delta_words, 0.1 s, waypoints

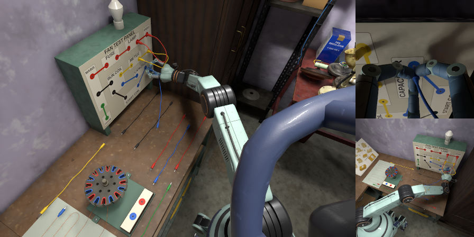R -125 657 880, -91 6 41, -16 86 -48, 6, tips 0 -10 130, 11 3 133, -11 4 133. Base. Camera 852, 4 77 63, 100 -5 0

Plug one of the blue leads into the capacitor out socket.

R left 5 up 1 away 2 tipaway 0 close 6t500505497i485494489m516494489 B500500500
